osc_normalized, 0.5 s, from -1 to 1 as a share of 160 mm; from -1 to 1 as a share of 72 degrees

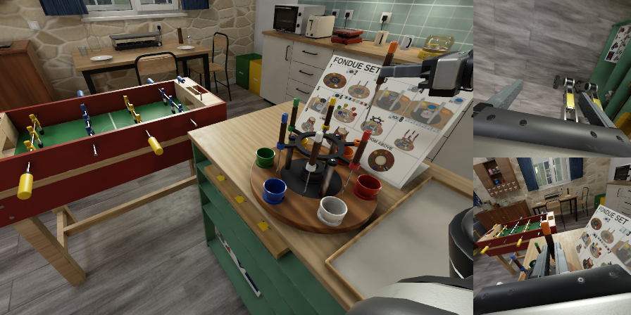R 324 -579 321, 97 0 -26, 0 -100 0, 11. L 330 330 231, 0 0 -100, 0 -100 0, 110. Base. Head -34 37. Camera 112 -49 456, 66 -45 -61, -56 -83 0

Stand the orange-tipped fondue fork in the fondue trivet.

[-0.026, -0.010, -0.210, 0.001, -0.001, -0.008, 1.00, 0.000, 0.000, 0.000, 0.000, 0.000, 0.000, -1.00, 0.000, 0.000, 0.000, 0.000, 0.000]
